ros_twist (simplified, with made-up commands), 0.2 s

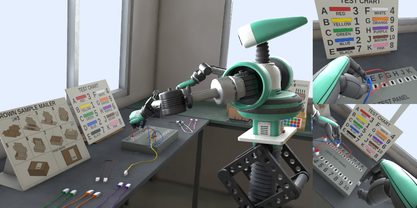R 494 -159 203, -2 14 -99, 93 37 3, 9, tips 16 30 124, 15 64 125, 7 44 74, -10 40 66, -22 40 60. L 602 81 102, 15 -59 -79, -97 -24 0, 1, tips 13 -35 124, 16 -57 126, 6 -45 63, -10 -42 56, -22 -42 51. Base. Camera -427 1721 635, 49 -85 -21, -86 -51 6

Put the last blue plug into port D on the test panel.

right_twist: {linear: {x: 0.000, y: 0.000, z: 0.000}, angular: {x: 0.00, y: 0.00, z: 0.00}}
right_gripper: {position: 0.009}
right_thumb: {thumb_x: 0.000, thumb_y: 0.000, thumb_z: 0.000}
right_index: {index_x: 0.000, index_y: 0.000, index_z: 0.000}
right_middle: {middle_x: 0.000, middle_y: 0.000, middle_z: 0.000}
right_ring: {ring_x: 0.000, ring_y: 0.000, ring_z: 0.000}
right_little: {little_x: 0.000, little_y: 0.000, little_z: 0.000}
left_twist: {linear: {x: 0.001, y: 0.000, z: -0.010}, angular: {x: 0.00, y: 0.00, z: 0.00}}
left_gripper: {position: 0.000}
left_thumb: {thumb_x: 0.000, thumb_y: 0.022, thumb_z: 0.010}
left_index: {index_x: -0.003, index_y: -0.015, index_z: 0.010}
left_middle: {middle_x: 0.000, middle_y: 0.000, middle_z: 0.000}
left_ring: {ring_x: 0.001, ring_y: -0.006, ring_z: -0.004}
left_little: {little_x: 0.000, little_y: 0.000, little_z: 0.000}
cmd_vel: {linear: {x: 0.000, y: 0.000}, angular: {z: 0.00}}
